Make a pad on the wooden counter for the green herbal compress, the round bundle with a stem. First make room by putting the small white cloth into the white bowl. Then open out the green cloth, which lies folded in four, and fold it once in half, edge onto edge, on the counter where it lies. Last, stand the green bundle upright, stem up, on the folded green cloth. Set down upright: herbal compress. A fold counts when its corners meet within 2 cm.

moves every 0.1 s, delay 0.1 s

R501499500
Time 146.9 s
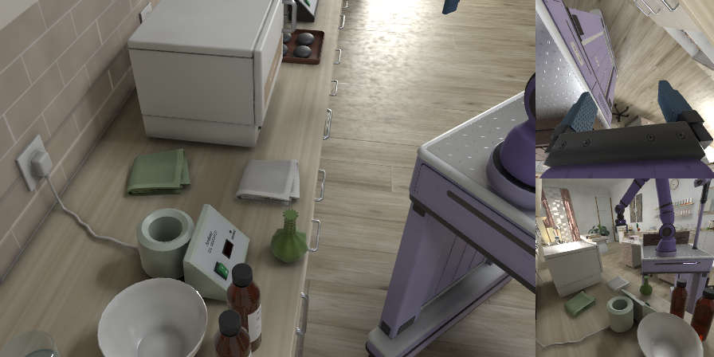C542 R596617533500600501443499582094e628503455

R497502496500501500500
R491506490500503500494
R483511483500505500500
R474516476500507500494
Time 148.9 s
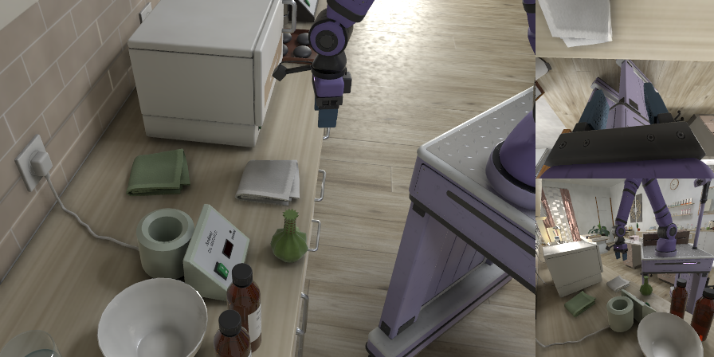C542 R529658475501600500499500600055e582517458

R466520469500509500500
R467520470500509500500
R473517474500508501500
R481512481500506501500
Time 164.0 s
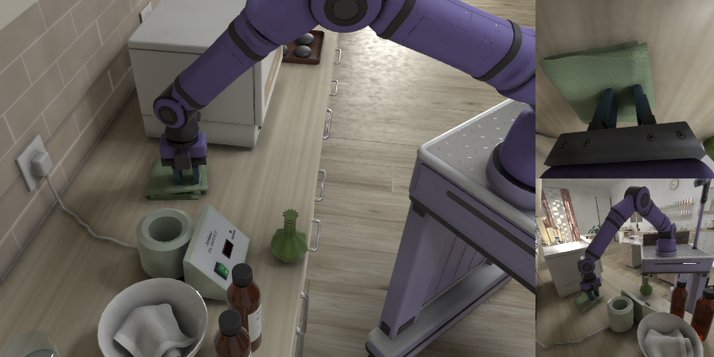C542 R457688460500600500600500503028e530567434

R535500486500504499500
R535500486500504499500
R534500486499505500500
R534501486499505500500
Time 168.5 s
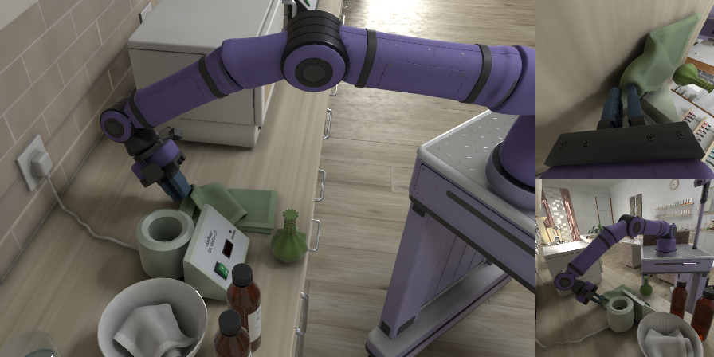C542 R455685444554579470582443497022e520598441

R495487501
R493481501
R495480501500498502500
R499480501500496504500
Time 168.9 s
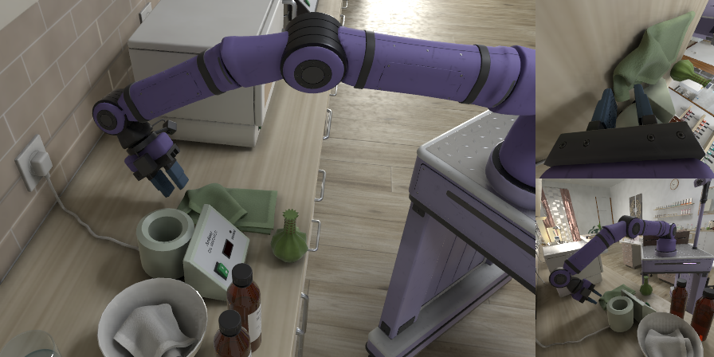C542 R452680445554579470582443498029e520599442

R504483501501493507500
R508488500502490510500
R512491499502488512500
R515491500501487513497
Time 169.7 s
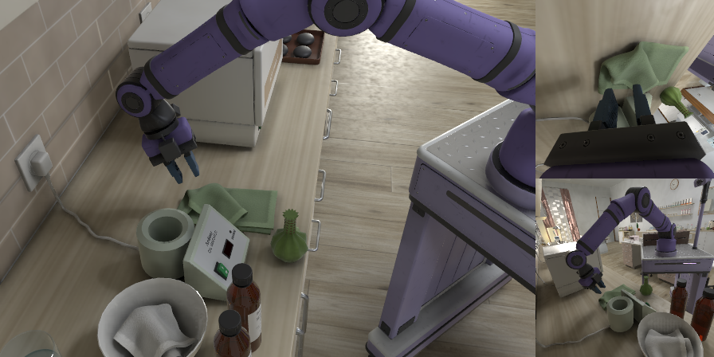C542 R459671445533594488592471525026e529569434

R515491499502487513500
R515492498502487513497
R515494497502487512497
R515494497502487512500
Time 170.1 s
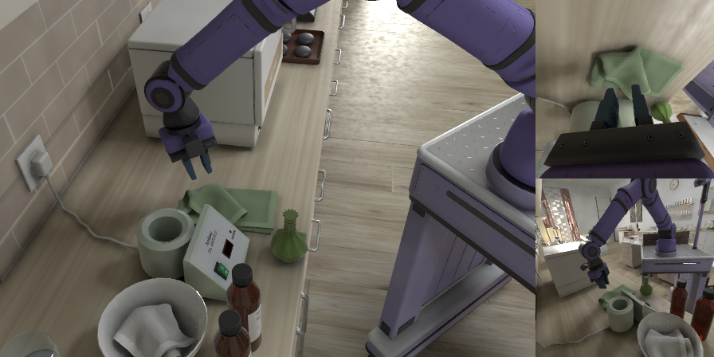C542 R465668444515599496589488543023e538554430

R516495497501487511500
R518495496501486509500
R521497495501484505500
R525498493500482502500
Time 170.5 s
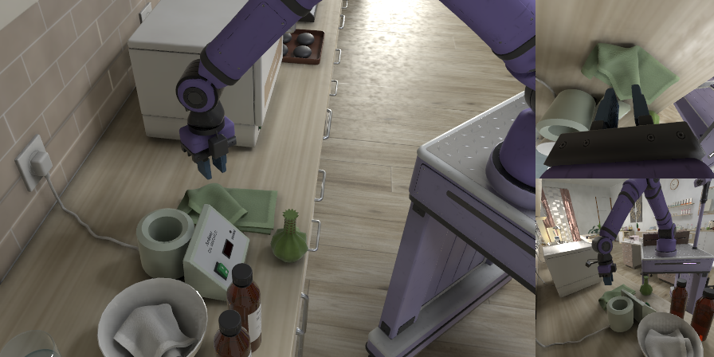C542 R472666442501600500579499562023e546543430

R526500493500482500500
R527501492500482500500
R526503491500482500500
R526503491500482500500
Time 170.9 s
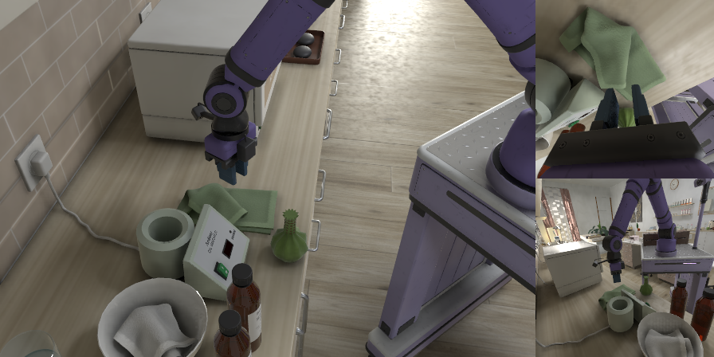C542 R483667439500600500559500581023e551537431

R527504491500482500500
R527504491500482500500
R525504492500483499500
R523504492500484499500
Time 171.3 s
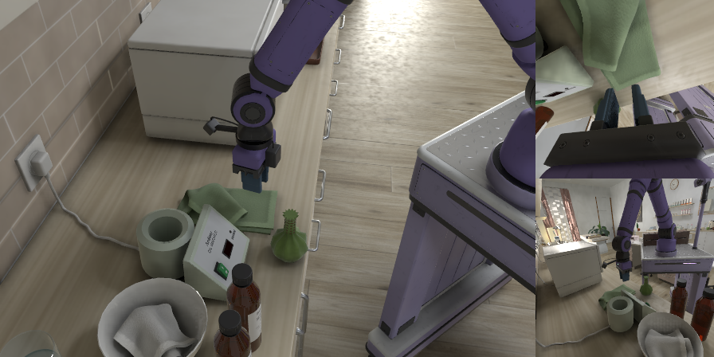C542 R494669434500600500534500594023e555533433

R518502494500488500500
R513500495500491500500
R507500497
hold
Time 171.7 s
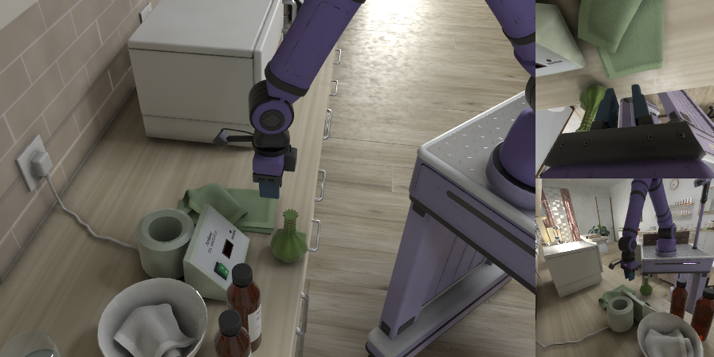C542 R501670432500600500518500598023e557531433

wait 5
R501499500
hold
hold
R499507500500499500500
R495516500500498500503
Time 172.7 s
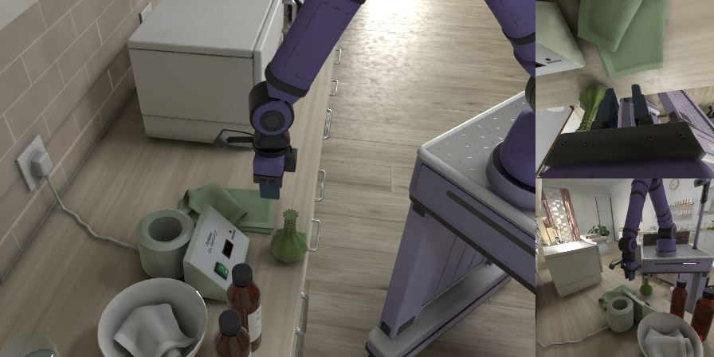C542 R501671432500600500517500598023e557531433

R492525499
R492529498500498501500
R494526499
R496519500
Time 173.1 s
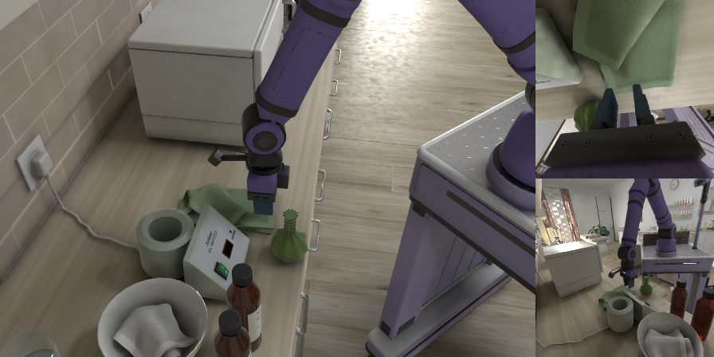C542 R497683431500600500514500599026e549539433

R499515500
R501513500
R501506500
R501501500500500500497
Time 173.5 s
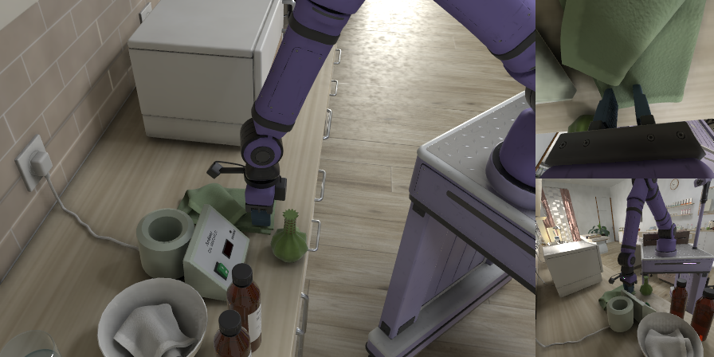C542 R496689431500600500514500599026e544545433

R501499500500499500496
hold
R502499500500500500503
hold
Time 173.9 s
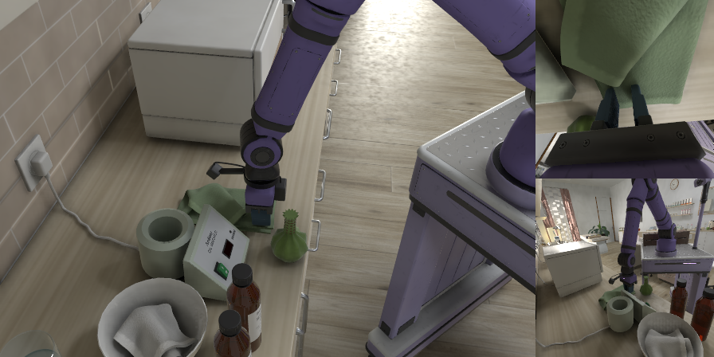C542 R496689431500600500514500599024e544545433

hold
hold
R502499499500500500496
R502499499500500500490
hold
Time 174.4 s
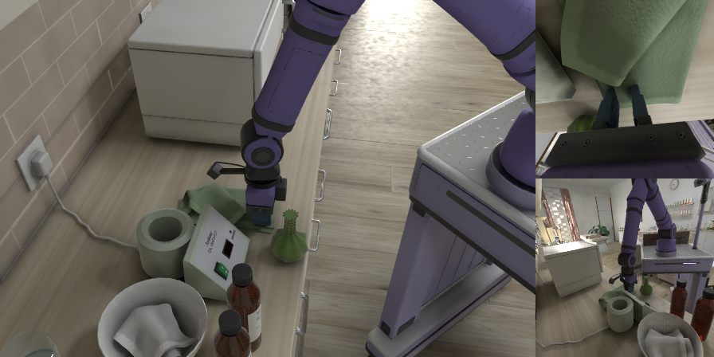C542 R497689431500600500514500599016e544545433

R500500500500500500497
R501499500
R502499500500500500496
hold
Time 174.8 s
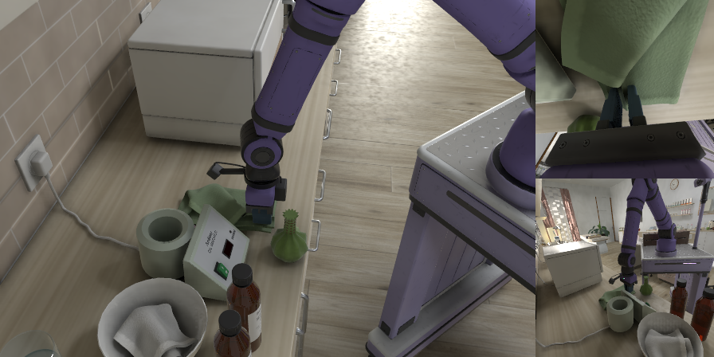C542 R497689431500600500514500599008e544545433

R500500500500500500495
R501499500
R502499500
hold
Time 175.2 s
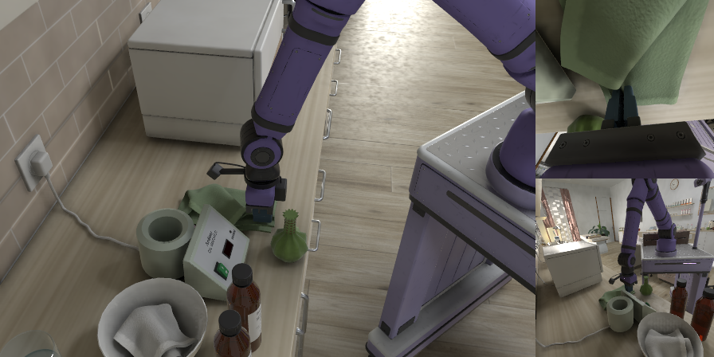C542 R497689431500600500514500599004e544545433

hold
R502490503499500501500
R503481508
R505473516497500503500
R506470524494500504500
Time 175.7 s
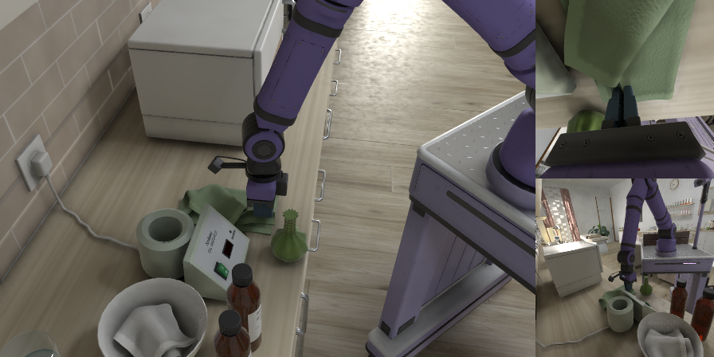C542 R497686433499600499514501599004e547542435

R506472533492500506500
R507479539490500508500e524485558
R507489538489500509500e521494559
R507497536489500509500e518502562
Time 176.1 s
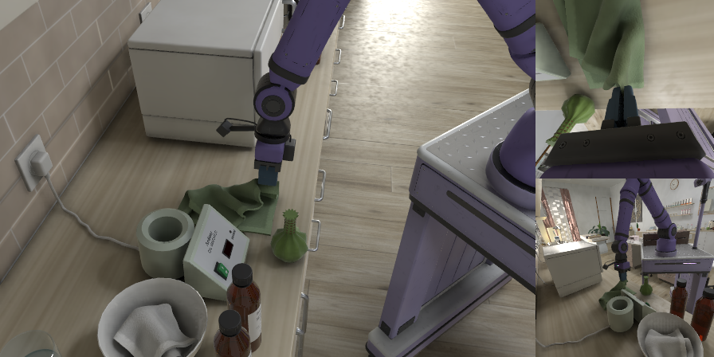C542 R500674446490599488514513598004e557534455

R507504535490499508500e517511567
R507512534491499508500e515520570
R506517531492500507500
R506520526493500506500
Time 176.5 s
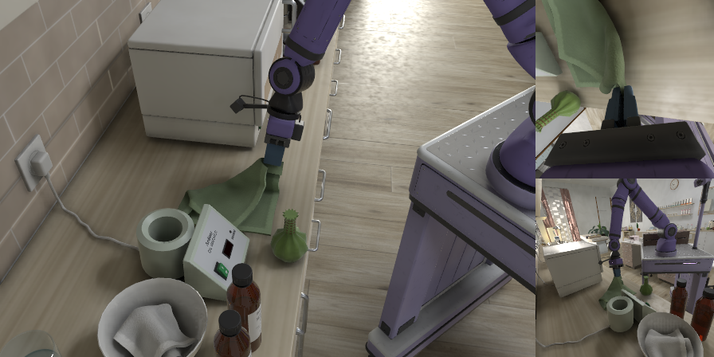C542 R502676462478594475510528595004e565538482

R505520521495500504500
R504518517
R503512510499500500514
R502504506500500500500
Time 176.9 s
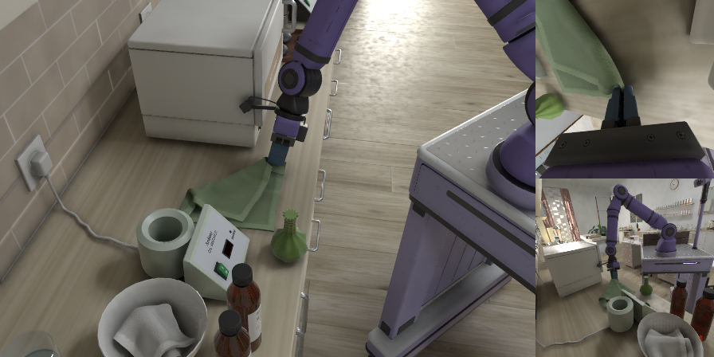C542 R504685472472591468509535593004e568549502

R502498504500500500522
R502493504
R502486506
R503478508
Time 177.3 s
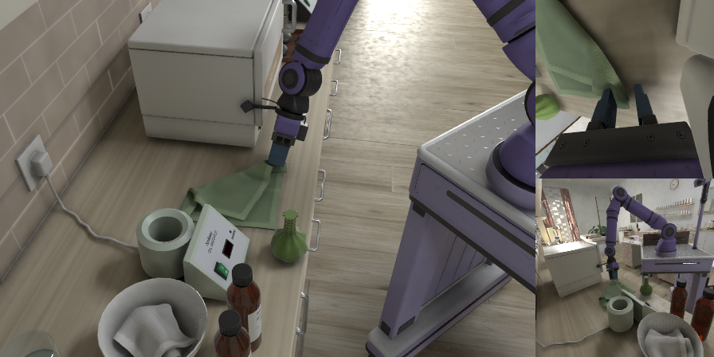C542 R504686475472591468509536593030e569549503

R502476505502499499500
R501480496506498496500
R499485486510497493497
R498487478512495491500e478479436
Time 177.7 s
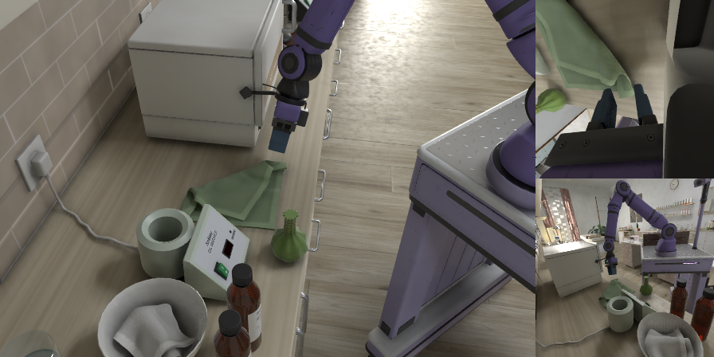C542 R505677476475593471508532594030e571541495

R496488472514495490500e479483433
R495488470515495490500e481487433
R493488469514493491500e484492440
R490490466512490492500e486497448
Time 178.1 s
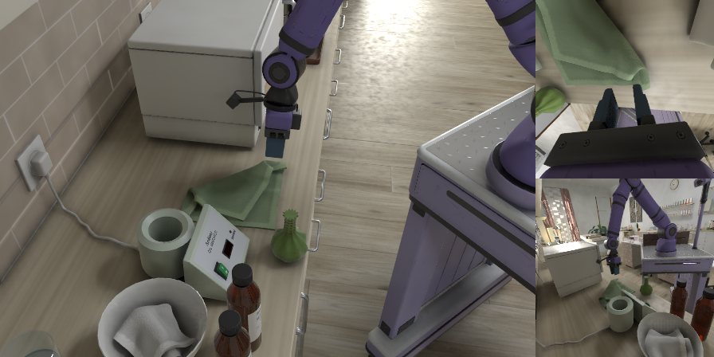C542 R503672465491599488504512599027e562533468

R486494462508488495500
R481498459504485498500
R481500463501485500500
R486500472500488500500
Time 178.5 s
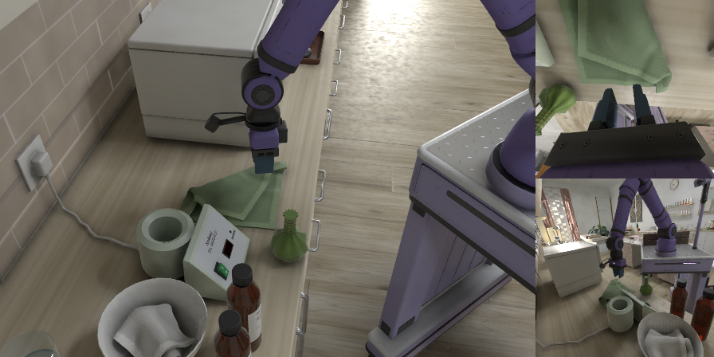C542 R496670448500600500486500599027e556534450

R492500482500493500500
R497499492
hold
R501499501499500500500
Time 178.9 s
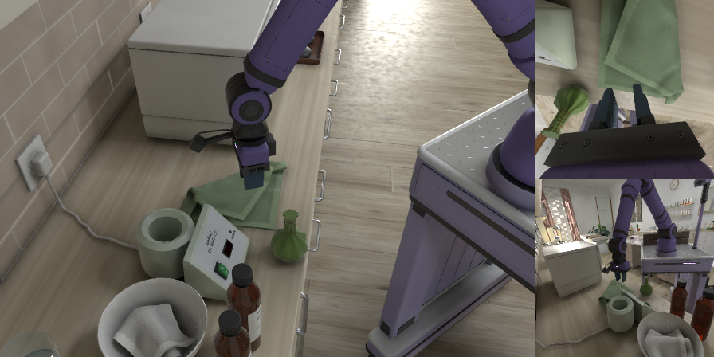C542 R491670439500600501474500597027e553536446

R501499500
hold
R499502499
R495509499500499501500
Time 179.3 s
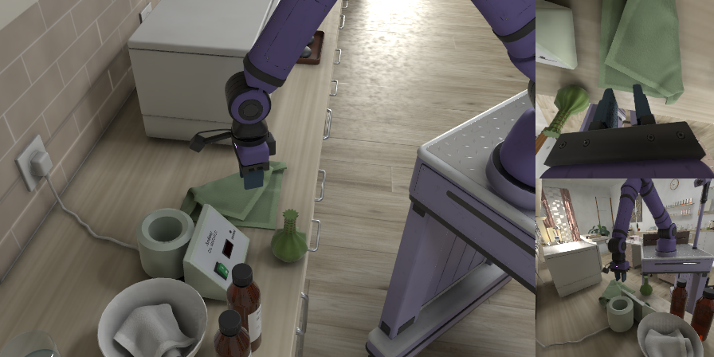C542 R491670440500600500474500597027e553536447

R490518498500498501500
R485526497500498500500
R485529497500498500500
R490523498
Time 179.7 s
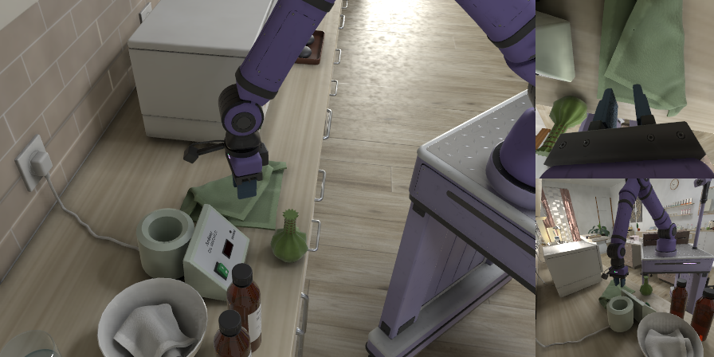C542 R486678439500600500472500596027e547543446

R496517499500499500500
R499515499
R500511499
hold
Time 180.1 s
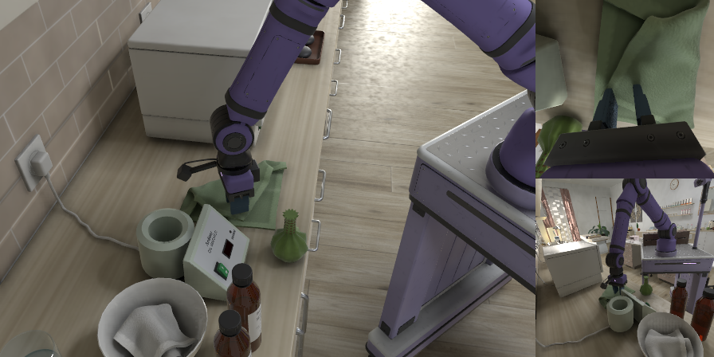C542 R483688438500600500471501596027e541550446

R502500500500500501497
hold
hold
hold
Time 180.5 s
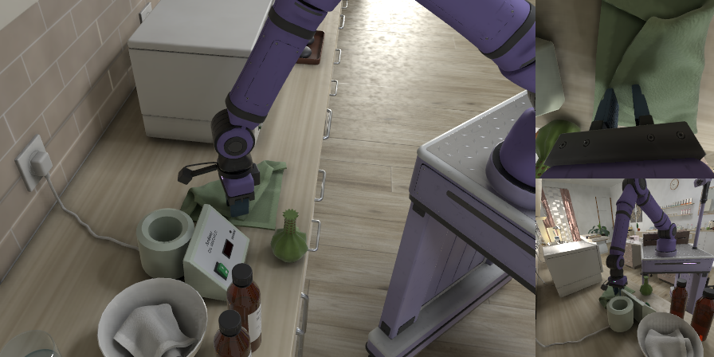C542 R483689438500600500471500596024e540551446

hold
R502499500500500500497
R503498500500500500492
R501498500
R500499499500500500496
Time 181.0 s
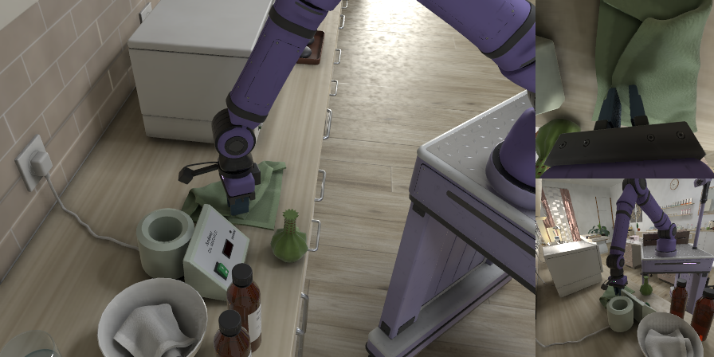C542 R483689438500600500471500596016e540551446

R501499500
R502499500500500500497
hold
R500499499501500500495
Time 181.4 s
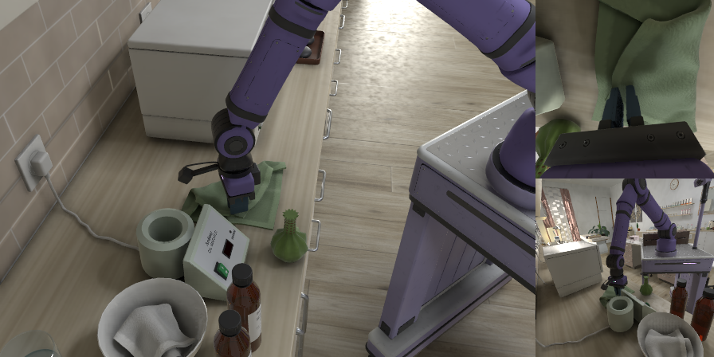C542 R483689438500600500471500596009e540551446

R501499500
R502499500
hold
R502499500
hold
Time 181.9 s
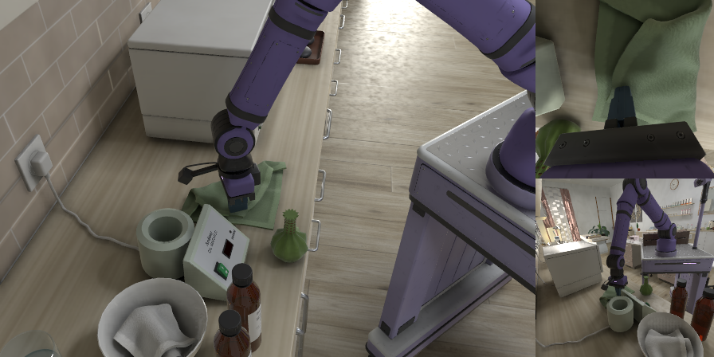C542 R483689438500600500471500596000e540551445

hold
R500496500500500500512
R500494500500500500526
R501495500
hold
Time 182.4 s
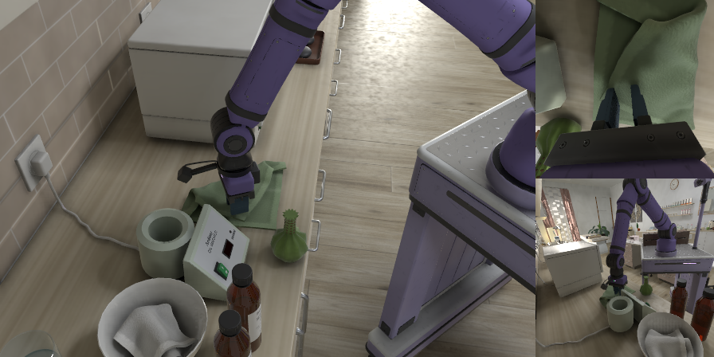C542 R483688438500600500471500596026e541550445

R501502500
R500505499
hold
R501500500500500500495
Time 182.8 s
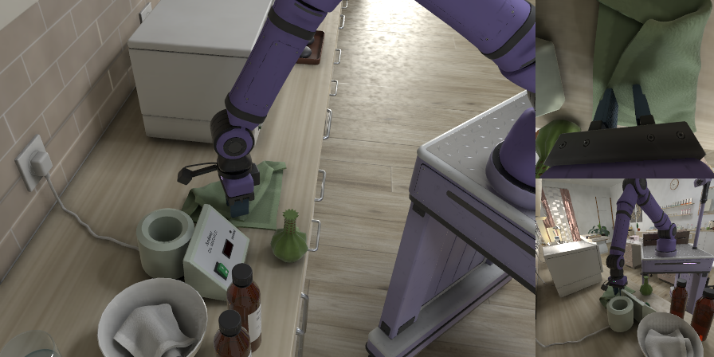C542 R483689438500600500471500596026e540551445

R502499500
R503499500500500500496
R502499500
R500500500500500501495
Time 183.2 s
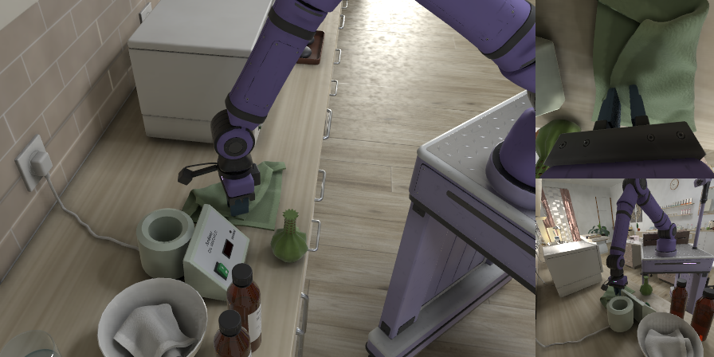C542 R483689438500600500471500596017e540551445

R501500500
R502499500500500500496
R501499500
R500500500500500500495
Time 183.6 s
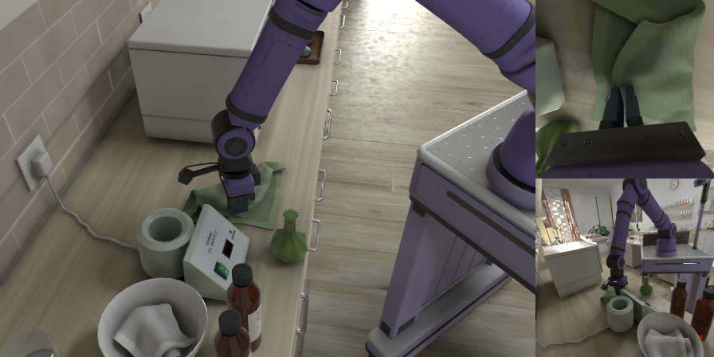C542 R483689438500600500471500596007e540551445

R501499500
R502499500
hold
R502500500
hold
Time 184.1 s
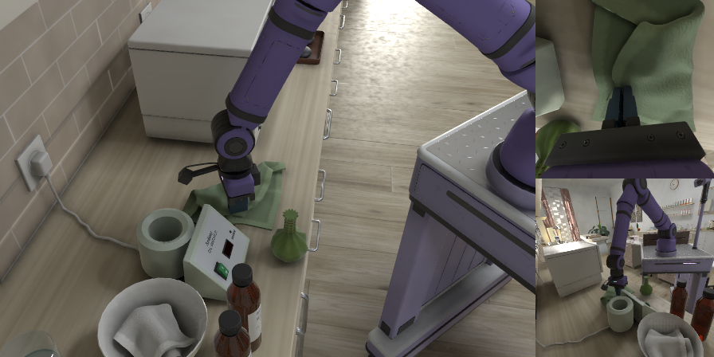C542 R483689438500600500471500596003e540551445

hold
R500491503
R497481507501501499500
R492473514503502497500
R487470520505503495500
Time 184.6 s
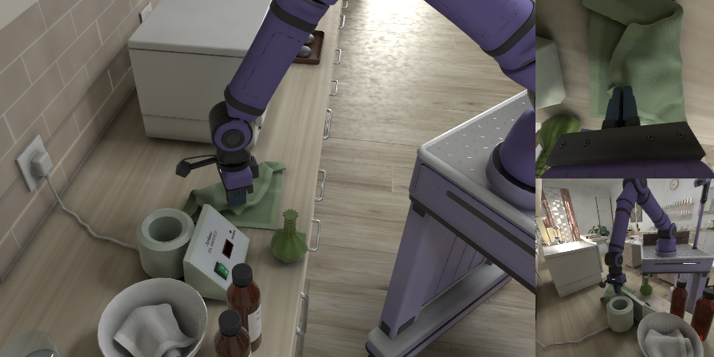C542 R482684441501600501472499596003e542549446

R482472529507504493500
R478477535509505492500
R476486537511506491500
R476493538513507490500
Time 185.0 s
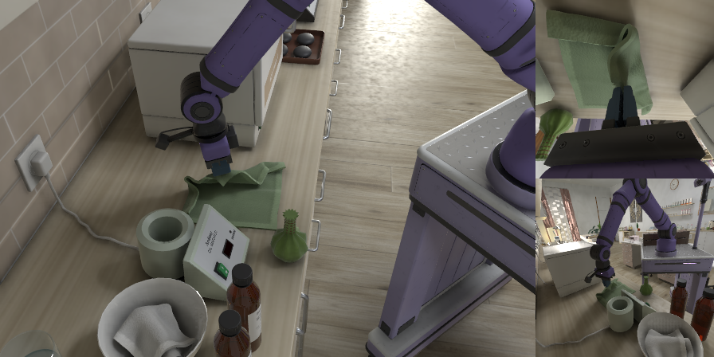C542 R473674454513598512478491597003e542549446

R477502537513507490500
R479508533511505492500
R482515529509504494500
R484519526508504495500
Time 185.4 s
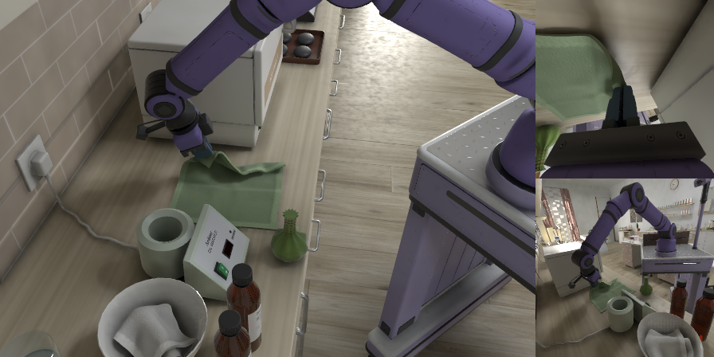C542 R463676470529592526484478596002e533563445

R487520521506502497500
R490516516504501498510
R493513512502501499504
R495510509501500500515
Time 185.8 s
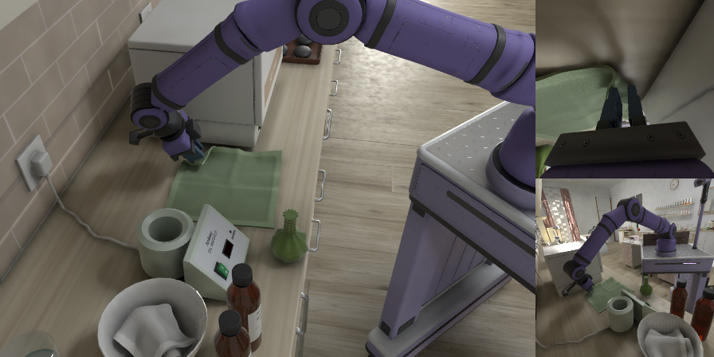C542 R458685479535588532486471595012e526579446

R497503505
R498496502500500501517
R497489503
R496484504
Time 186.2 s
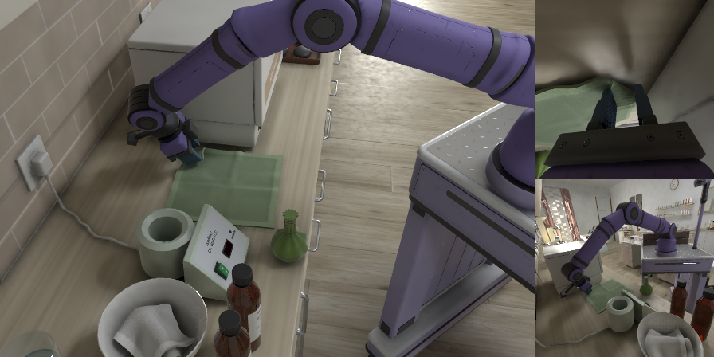C542 R456686481534588532486471595030e525583447

R496479503499501501500
R498477501498502502500e505487507
R505480496497505505500e509478507
R512486490495509509497
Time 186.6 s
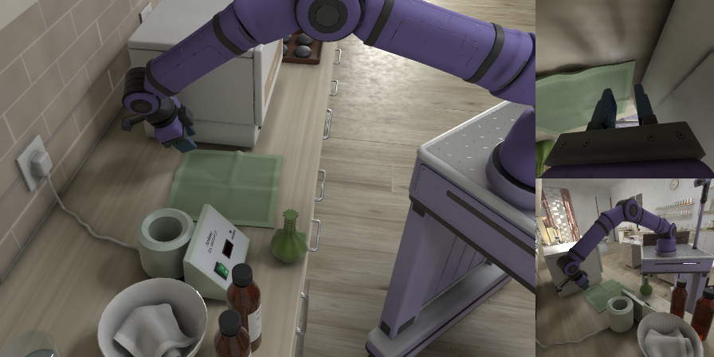C542 R454677482533590530489472596030e526579449

R516488485493511511500
R520488484493512512500
R521488483493512512500
R521489483492512512500
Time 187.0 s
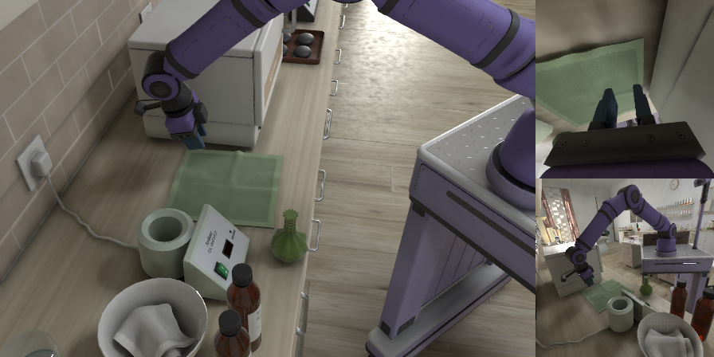C542 R461673476521596517510481598027e533564451

R521490484492513512500
R522491484492513512500
R521493487494513510500
R520494491496515508500
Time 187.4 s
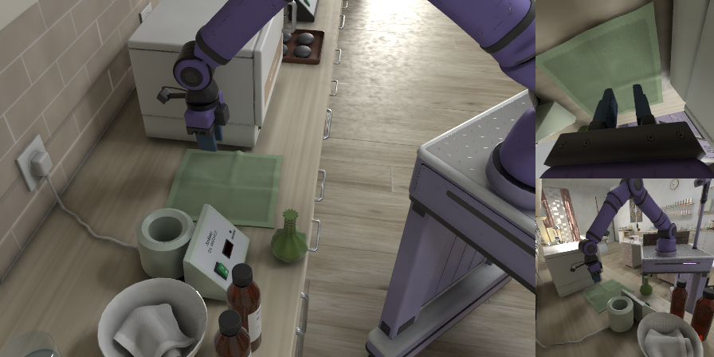C542 R470669469505600503531496595027e543549453

R518496492498516504500
R517498494499518501500
R516499495499519500500
R516499496500518500500
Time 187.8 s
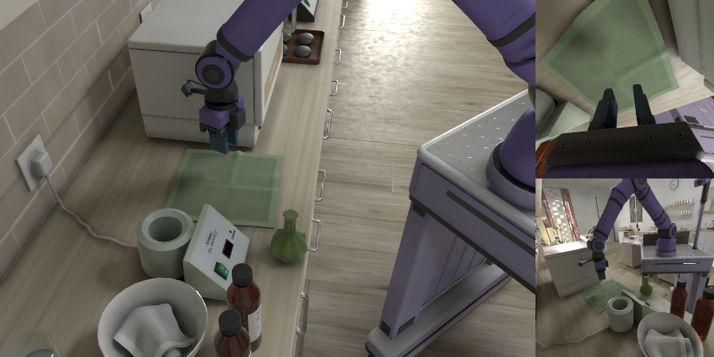C542 R477668465500600500554500584027e548542451

R517499496500518500500
R517500496500519500500
R517500498500519500500
R517501497500518500500
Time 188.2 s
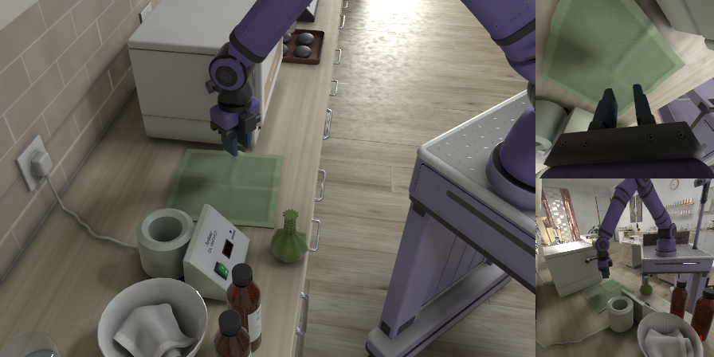C542 R484669464500600500576500565027e550539446

R517501498500519500500
R517501497500518500500
R518501497500518500500
R517501497500518500500
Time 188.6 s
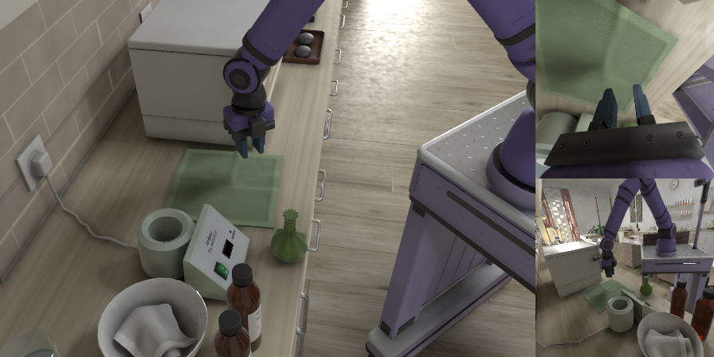C542 R491670463499600500591501542027e552536442

R517501497500519500500
R518501497500519500500
R517501497500518500500
R517500498500518500500
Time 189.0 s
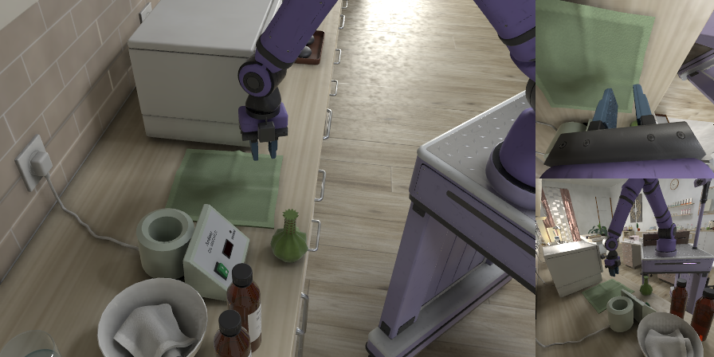C542 R498671461500600500599500514027e554534438

R517501497500518500500
R515501498500516500500
R512500498500513500500
R509500498500509500500
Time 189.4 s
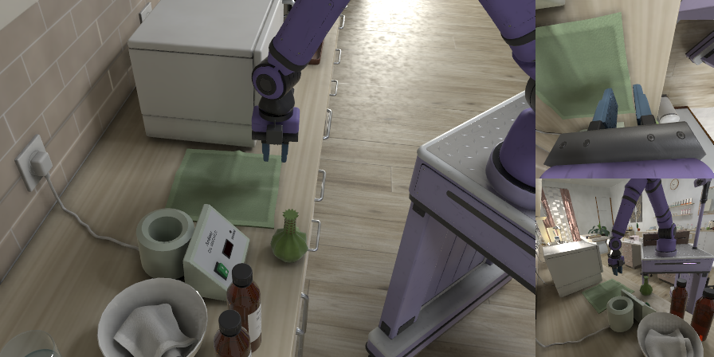C542 R504672460500600500599500488027e555533435

hold
R502499500
R501498500500500500500
hold
R501500501
R500504505501500500500
